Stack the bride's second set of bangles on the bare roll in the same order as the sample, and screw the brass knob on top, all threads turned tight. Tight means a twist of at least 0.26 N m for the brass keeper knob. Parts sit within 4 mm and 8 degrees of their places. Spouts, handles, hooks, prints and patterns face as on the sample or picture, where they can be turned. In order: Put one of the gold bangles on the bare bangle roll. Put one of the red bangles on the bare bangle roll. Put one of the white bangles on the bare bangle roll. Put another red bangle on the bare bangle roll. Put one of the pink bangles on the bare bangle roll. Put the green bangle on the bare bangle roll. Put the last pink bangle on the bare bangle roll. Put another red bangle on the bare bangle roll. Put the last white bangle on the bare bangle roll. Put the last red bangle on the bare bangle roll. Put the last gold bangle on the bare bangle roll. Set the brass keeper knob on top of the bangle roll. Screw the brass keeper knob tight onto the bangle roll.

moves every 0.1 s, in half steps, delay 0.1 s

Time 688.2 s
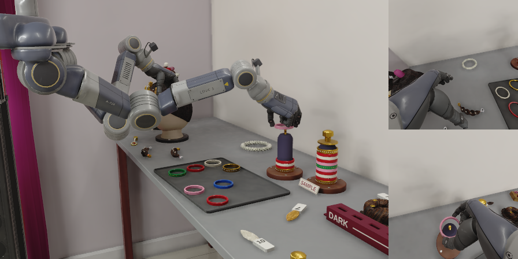C514 R563575566513584553597500475037t516509625i515579625m506543568r490541561l479540555e456557545 L471562636522594474424500435096t515512623i521394624m504394625r487393622l472396602e426578594

hold
hold
hold
R497510499
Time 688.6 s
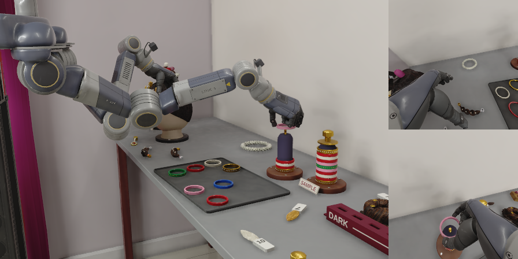C514 R564575566514583554597500475037t516509625i515579625m506543568r490541561l479540555e456557545 L471562636522594474424500435096t515512623i521394624m504394625r487393622l472396602e426578594

R497524499
R498540501
R497552499
R497560499
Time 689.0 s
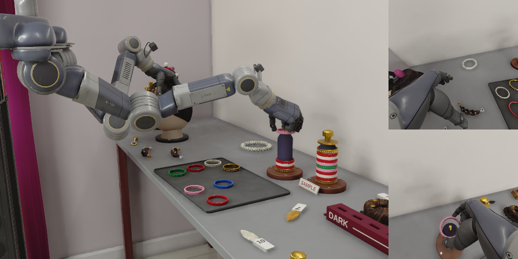C514 R564580566514583554597500475037t516509625i515579625m506543568r490541561l479540555e455559545 L471562636522594474424500435096t515512623i521394624m504394625r487393622l472396602e426578594

R497562499
R497560499
R497556499
R498544501
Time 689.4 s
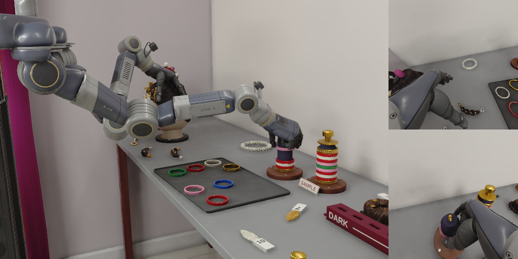C514 R564594566514583554597500475037t516509625i515579625m506543568r490541561l479540555e453564543 L471562636522594474424500435096t515512623i521394624m504394625r487393622l472396602e426578594

R497526499t500504500i500497500
R496512497t500501500i500499500
R497504495t500499500i500501500
Rt500498500i500502500
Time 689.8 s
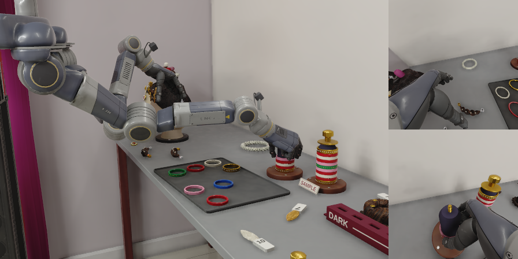C514 R564600566514583554597500474037t516509625i515580625m506543568r490541561l479540555e453566541 L471562636522594474424500435096t515512623i521394624m504394625r487393622l472396602e426578594

Rt500497500i500504500
Rt500496500i500504500
R497496499t499498500i500506500m500500502r500500501l500500501
R496496497t499500500i500504500m500500504r500500502l500499502e501494506
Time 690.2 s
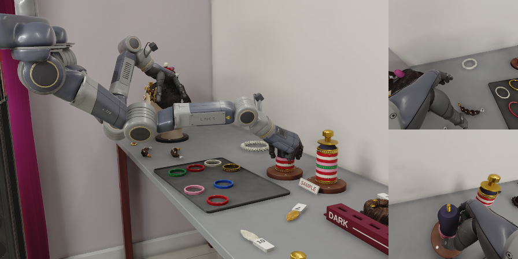C514 R564601565514583554597500474042t516506625i515583625m506543568r490541561l479540555e453566541 L471562636522594474424500435096t515512623i521394624m504394625r487393622l472396602e426578594

R492496486m500500505l500499504
R486492471r500500502
R466492455500498500500m500500502r500500502
R441492450500496500500m500500501r500500502
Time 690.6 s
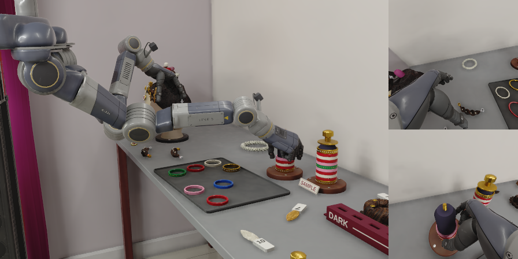C514 R563600562514583554597500474044t515506625i515587625m506543573r490541563l478539558e452567542 L471562636522594474424500435096t515512623i521394624m504394625r487393622l472396602e426578594

R419498473500494500500r500500502l500500501
R405502502500494500500
R400506521500494500500
R400508525498494501500
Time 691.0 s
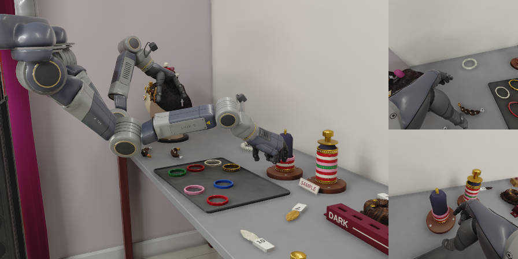C514 R547600556513583554597500477044t515506625i515587625m506543574r490540565l478539559e440578544 L471562636522594474424500435096t515512623i521394624m504394625r487393622l472396602e426578594

R400508525498492501500
R400508525500492500500m500500501
R399508523501494502500
R399508523501494502500e423536472
